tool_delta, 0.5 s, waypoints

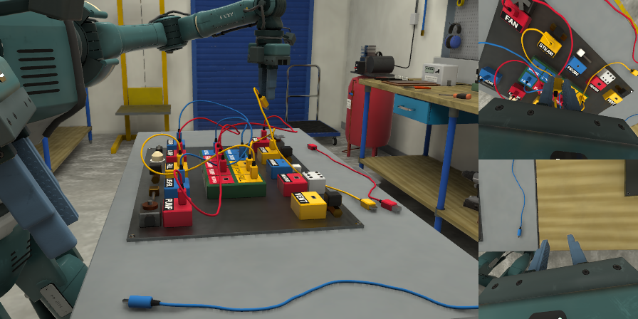R -132 133 292, 40 91 13, 32 0 -95, 36. L 69 139 1079, -2 100 0, 56 1 -83, 18. Base. Camera 336, 0 27 96, 100 0 0

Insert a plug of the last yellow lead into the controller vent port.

R500500500 L437536555505464526482 B500500500
